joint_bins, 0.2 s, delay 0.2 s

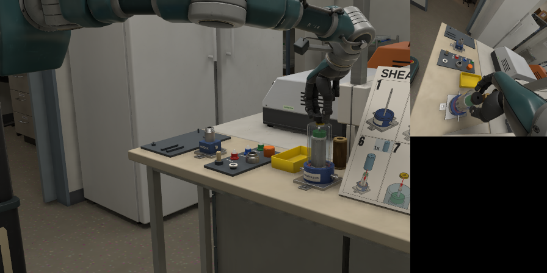R joints 96 75 -112 70 135 -66 -83, 505 -453 162, 0 0 -100, 45 89 0, 38, tips 15 21 124, 23 73 125, 6 73 125, -10 40 66, -22 40 59. Torso joints 836. Base. Camera -475 -1179 462, 63 72 -27, 74 -67 -4

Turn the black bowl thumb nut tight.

120 99 133 91 110 77 54 101 128 128 128 128 128 128 128 128 128 128 128 128 128 128 128 128 128 128 128
